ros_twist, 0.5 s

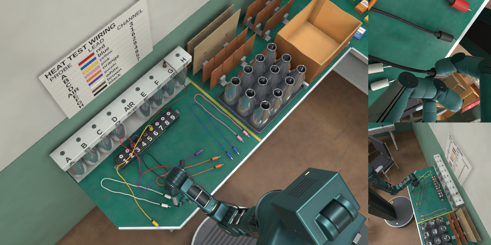R 360 29 47, -43 2 -90, -90 11 43, 24, tips 0 29 106, 14 8 138, -12 7 135. Base. Camera 190 252 1505, 24 -30 -92, -77 -64 1

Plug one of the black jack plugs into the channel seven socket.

twist: {linear: {x: 0.103, y: -0.032, z: 0.018}, angular: {x: -0.23, y: -0.65, z: -0.09}}
gripper: {position: 0.008}
thumb: {thumb_x: 0.000, thumb_y: 0.000, thumb_z: 0.000}
index: {index_x: 0.000, index_y: 0.000, index_z: 0.000}
middle: {middle_x: 0.000, middle_y: 0.000, middle_z: 0.000}
cmd_vel: {linear: {x: 0.000, y: 0.000}, angular: {z: 0.000}}
